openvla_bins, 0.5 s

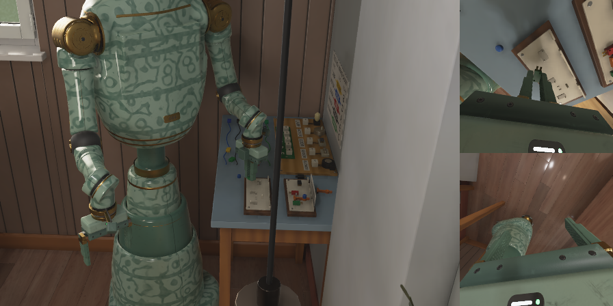R -326 264 1434, -2 88 47, -78 28 -56, 110. L 70 77 1813, -2 88 47, 64 37 -67, 14. Base. Camera 972, 2 -88 -47

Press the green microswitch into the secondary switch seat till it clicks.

128 128 128 128 128 128 255 131 147 93 127 192 163 0 128 128 128
